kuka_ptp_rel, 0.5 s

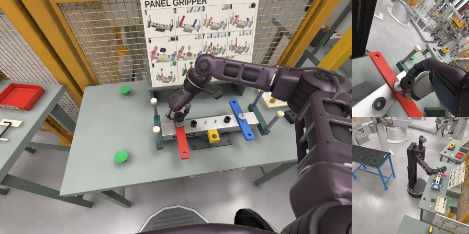R joints 77 41 -90 92 114 -64 -68, 452 -71 128, 0 0 -100, -33 94 0, 30, tips 12 17 105, 20 59 105, 5 59 105, -8 36 47, -18 35 43. Torso joints 723. Base. Head -8 55. Camera 123 -13 605, 57 -8 -82, -14 -99 0

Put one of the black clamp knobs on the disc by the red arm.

PTP_REL {A1 -0.49, A2 0.14, A3 -0.10, A4 0.39, A5 -0.58, A6 0.42, A7 -0.50}
GRIP(14.6)
